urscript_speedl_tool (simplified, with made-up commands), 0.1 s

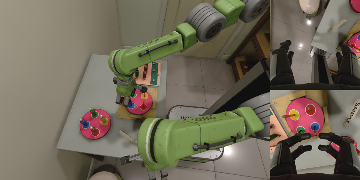R -40 606 318, 0 100 0, -35 1 -94, 17, tips 19 -16 130, 18 17 130, -18 16 130, -18 -16 130. L 49 532 56, 1 100 0, -26 0 96, 126, tips 18 74 147, 18 -74 147, -18 -74 147, -18 74 147. Base. Camera 696, -1 86 51, 100 1 0

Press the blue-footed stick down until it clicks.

right: speedl(in_tool([-0.001, -0.003, 0.034, 0.00, 0.00, 0.00]), a=5)
right: rq_move(220)
right: set_thumb([0.000, 0.000, 0.000])
right: set_index([0.000, 0.000, 0.000])
right: set_middle([0.000, 0.000, 0.000])
right: set_ring([0.000, 0.000, 0.000])
left: speedl(in_tool([0.000, 0.000, 0.000, 0.00, 0.00, 0.00]), a=5)
left: rq_move(0)
left: set_thumb([0.000, 0.000, 0.000])
left: set_index([0.000, 0.000, 0.000])
left: set_middle([0.000, 0.000, 0.000])
left: set_ring([0.000, 0.000, 0.000])
set_base([0.000, 0.000, 0.00])
